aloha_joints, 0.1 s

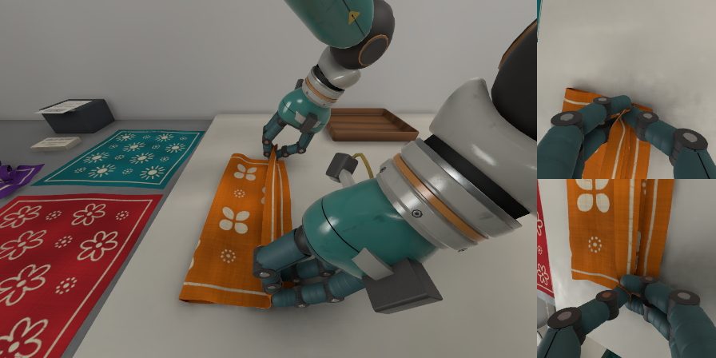R joints 87 52 -104 133 -137 38 25, 285 -9 825, 6 53 -85, 8 -85 -53, 0, tips 0 -4 144, 12 2 145, -12 5 145. L joints 108 0 -119 48 -82 74 -17, 554 -14 825, 28 42 -87, 10 -91 -41, 0, tips 0 5 144, 12 -4 145, -12 -5 146. Torso joints 472. Base. Head 0 38. Camera 194 0 1036, 79 0 -61, 0 -100 0
[1.879, 0.000, -2.078, 0.833, -1.432, 1.283, -0.302, 0.00, 0.000, 0.005, 0.144, 0.012, -0.004, 0.145, -0.012, -0.005, 0.146, 1.519, 0.907, -1.808, 2.327, -2.386, 0.656, 0.429, 0.00, 0.000, -0.004, 0.144, 0.012, 0.002, 0.145, -0.012, 0.005, 0.145, 0.472, 0.000, 0.000, 0.000, 0.002, 0.662]

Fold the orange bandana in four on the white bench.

[1.880, 0.011, -2.080, 0.847, -1.436, 1.278, -0.298, 0.00, 0.000, -0.004, 0.139, 0.012, 0.003, 0.142, -0.012, 0.003, 0.142, 1.523, 0.897, -1.803, 2.326, -2.380, 0.663, 0.434, 0.00, 0.000, 0.005, 0.139, 0.012, -0.004, 0.141, -0.012, -0.003, 0.141, 0.472, 0.000, 0.000, 0.000, 0.002, 0.661]
